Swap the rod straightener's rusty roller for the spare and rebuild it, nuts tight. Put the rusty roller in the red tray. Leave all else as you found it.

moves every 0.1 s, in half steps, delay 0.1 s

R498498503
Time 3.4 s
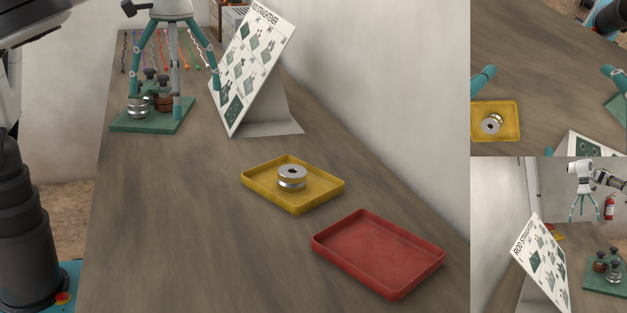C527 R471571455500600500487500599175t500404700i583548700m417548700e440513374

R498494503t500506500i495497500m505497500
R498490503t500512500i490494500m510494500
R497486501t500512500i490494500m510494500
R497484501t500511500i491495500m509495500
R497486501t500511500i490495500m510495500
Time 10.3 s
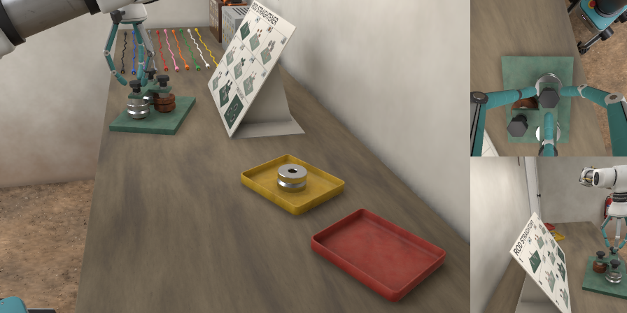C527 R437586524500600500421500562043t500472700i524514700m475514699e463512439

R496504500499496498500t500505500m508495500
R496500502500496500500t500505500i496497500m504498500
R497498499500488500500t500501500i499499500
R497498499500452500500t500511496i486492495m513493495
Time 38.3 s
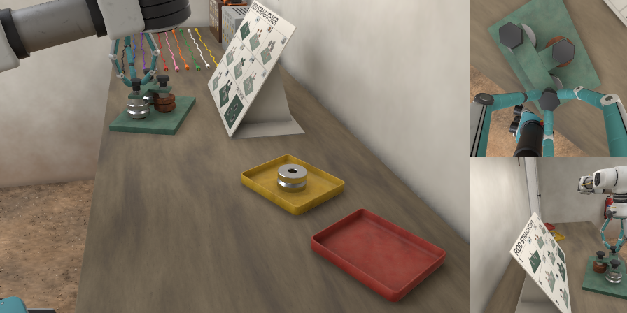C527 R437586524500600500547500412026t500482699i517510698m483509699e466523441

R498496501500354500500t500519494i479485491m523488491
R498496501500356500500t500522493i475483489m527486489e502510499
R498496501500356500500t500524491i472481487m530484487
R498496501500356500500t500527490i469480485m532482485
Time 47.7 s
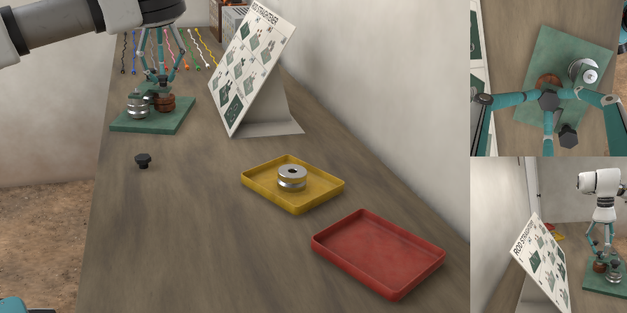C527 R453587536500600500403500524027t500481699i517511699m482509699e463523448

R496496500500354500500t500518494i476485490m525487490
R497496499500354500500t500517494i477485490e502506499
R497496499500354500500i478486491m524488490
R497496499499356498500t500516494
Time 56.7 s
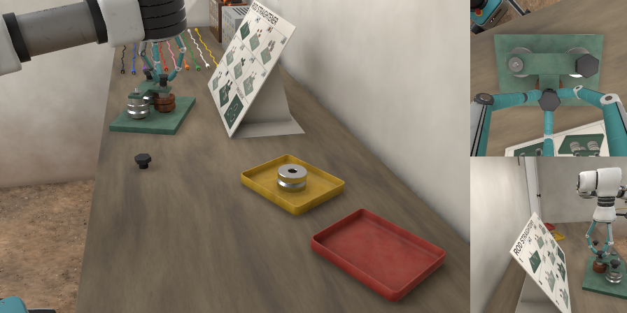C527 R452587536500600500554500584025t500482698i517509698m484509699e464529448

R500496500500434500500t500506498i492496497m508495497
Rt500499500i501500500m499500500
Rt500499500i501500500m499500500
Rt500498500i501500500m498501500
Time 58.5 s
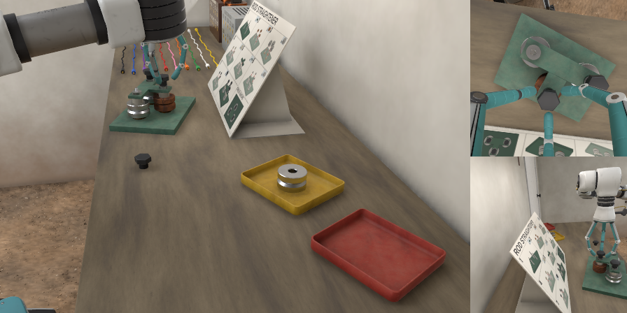C527 R453587536500600500524500597044t500472700i525514699m476514700e464529449

R497498499500642500500
R496498502500644500500
R496498502500646500500
R496498502500644500500e499490498
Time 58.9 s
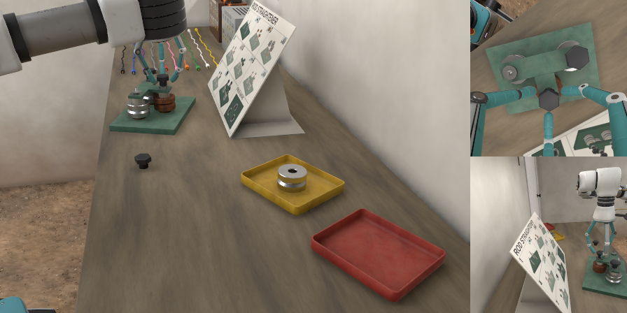C527 R453587536500600500585500553044t500472700i525514699m476514700e464529449

R497498499500644500500
R497496499502644499500
R497496499502646499500
R497498499500646500500
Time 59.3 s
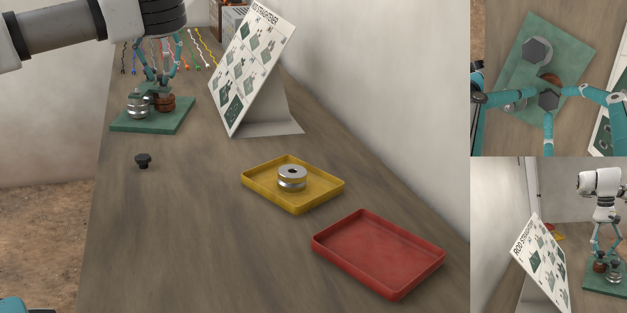C527 R453587536500600500596500472044t500472700i525514699m476514700e464527448

R497498499500646500500
R498498501500644500500
R496498502500644500500
R496498502500644500500
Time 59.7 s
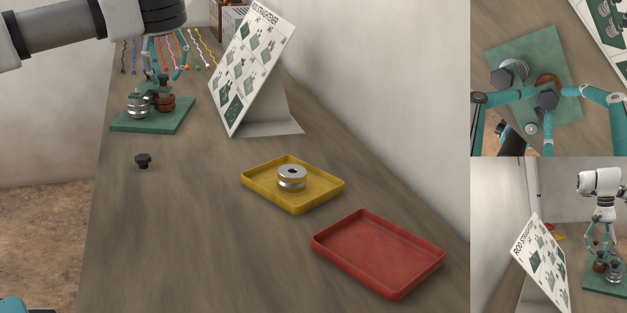C527 R453587536500600500543500410044t500472700i525514699m476514700e464526448

R496498500500644500500
R497498499502644499500
R497496499502644499500
R497498499500646500500
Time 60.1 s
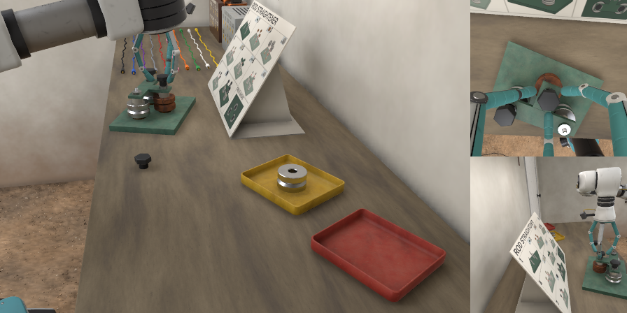C527 R453587536500600500453500412044t500472700i525514699m476514700e464525448

R496498502500646500500e497488499
R496498502500646500500
R496496502500644500500
R497498499500644500500
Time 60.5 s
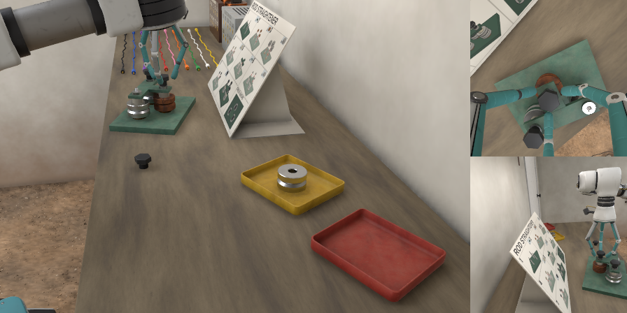C527 R453587536500600500403501476044t500472700i525514699m476514700e463523448

R497498499500642500500
R497498499500628500500
R496498500500606500500t500503500i498499501m503498500
R496498500500568500500t500505500i494496501m505497500
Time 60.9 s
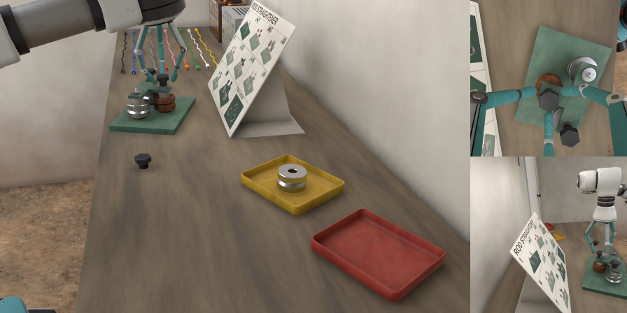C527 R453587536500600500415500552044t500472700i525514699m476514700e463521448

R498498501t500505500i492495500m505497500
Rt500505500i495497500m505497500
R498498501500492500500t500505500i497498500m504498500
R497498499500452500500t500510497i487493496m513493496
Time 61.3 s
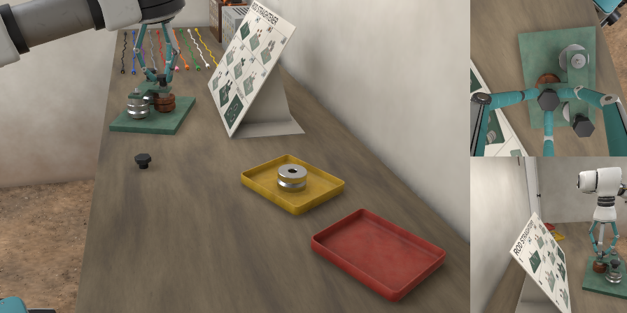C527 R453587536500600500428500569030t500478700i519511700m481511700e463521448

R497498499500406500500t500519492i473485488m526485488
R497498499500372500500t500513495i480488492m519490492
R496496500500360500500i481487492m520490492
R496496500500356500500t500519494i473483488m528486488
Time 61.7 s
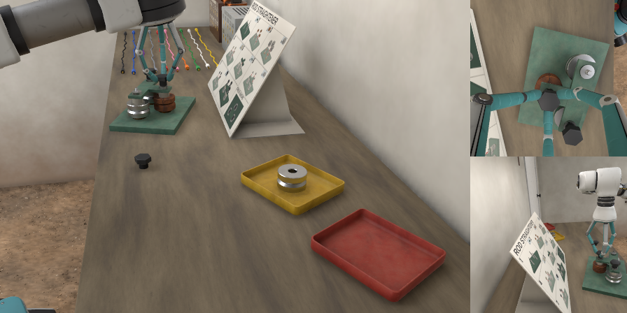C527 R453587536500600500403500525025t500481698i516510699m483509699e463523448

R498496501499356498500t500524491i468479484m534482484
R497496499499354498500t500525491i467479484m535482484
R496496500499356498500t500524491m534483484
R497496499500356500500i468480484e501506502
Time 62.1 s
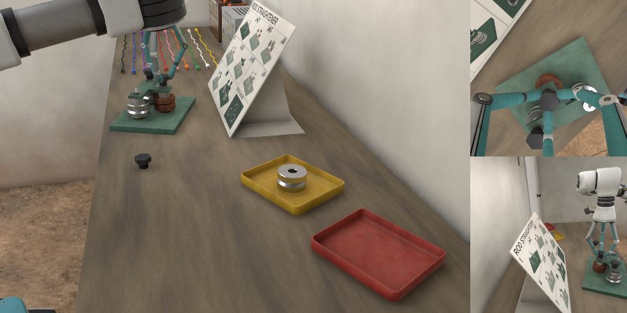C527 R453587536500600500417500445025t500482698i516510699m483509699e464525448

R497496499500356500500
R497496499500354500500
R497496499500354500500
R497496499500354500500
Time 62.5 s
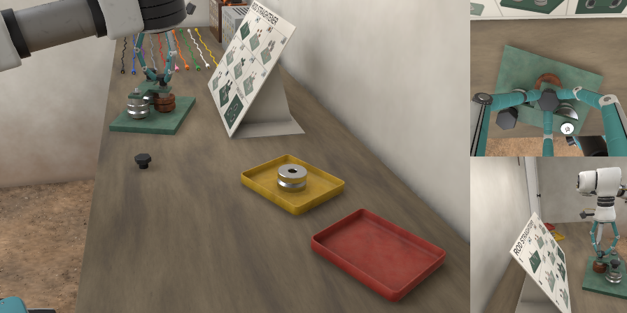C527 R453587536500600500475500403025t500481698i516510699m483509699e464525448

R497496499500356500500
R497496499500356500500
R497496499500356500500
R497496499500354500500
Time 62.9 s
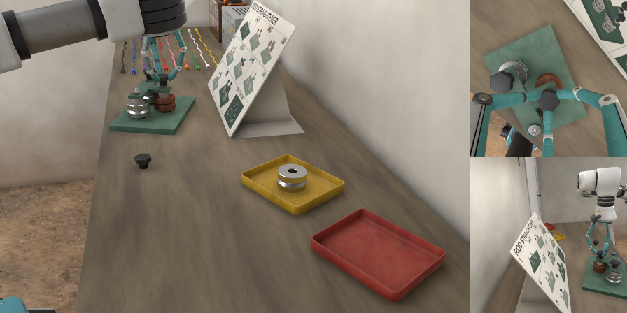C527 R453587536500600500563500423025t500481698i516509699m483509699e464527448

R497496499500354500500
R497496499500354500500i468479484m534484484
R497496499500356500500
R497496499500356500500
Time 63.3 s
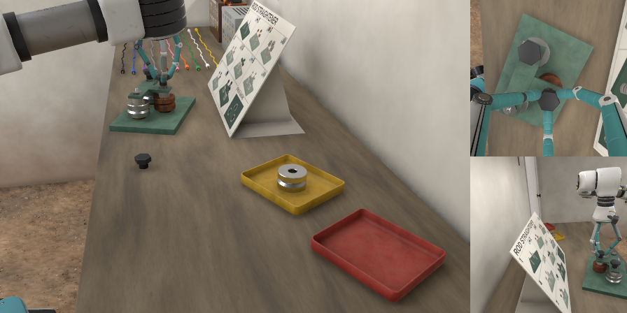C527 R453587536500600500600500496025t500481698i516509699m484509699e464528449

R497496499500356500500e500500500
R497496499500354500500i466480483m534482484
R498496501499358498500
R497496499499372498500
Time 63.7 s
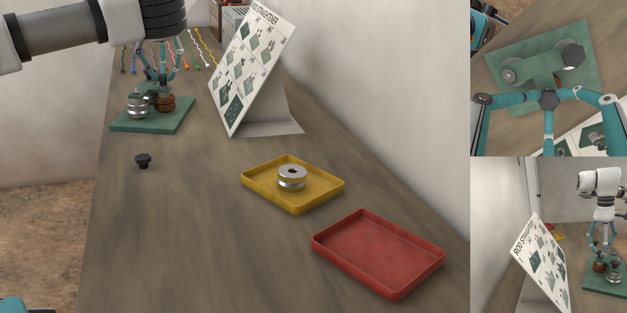C527 R453587536500600500577500563025t500482698i517509699m484509699e464528448

R497496499499394498500t500518494i474484488m526486489
R497496499500432500500t500506498i491494497m509495497
Rt500499500i501500500m499500500
Rt500499500i501500500m499501500
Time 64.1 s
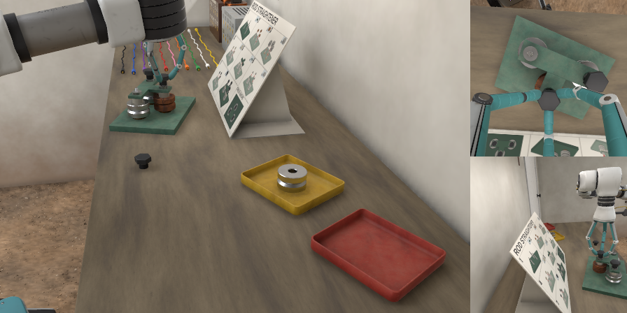C527 R453587536500600500521500598026t500481698i518510699m484510699e464529448

Rt500498500i501500500m499501500
Rt500498500i501500500m499501500
Rt500494500i505503500m494503500
Rt500494501i506504500
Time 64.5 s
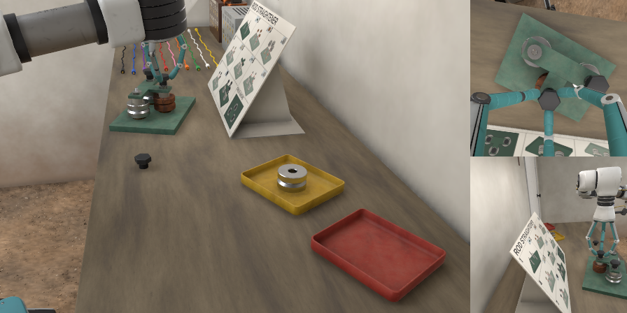C527 R453586536500600500519500598033t500477698i520511700m481511699e464529448

hold
R496498502t500498501i502501500m498501500
R496498502500526500500
R496498502500570500500i499500500
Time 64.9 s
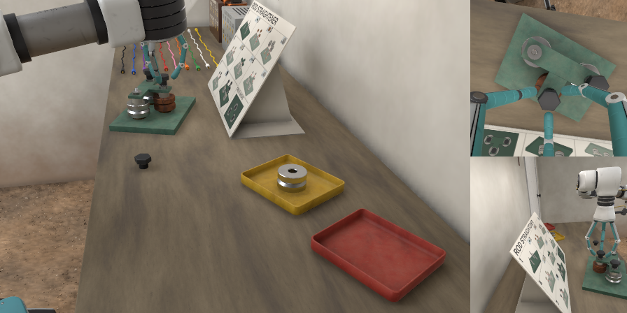C527 R453586536500600500519500598043t500472699i525514700m476514699e464529449

R497498499500612500500
R497498499500636500500
R497498499500642500500
R498498501500644500500
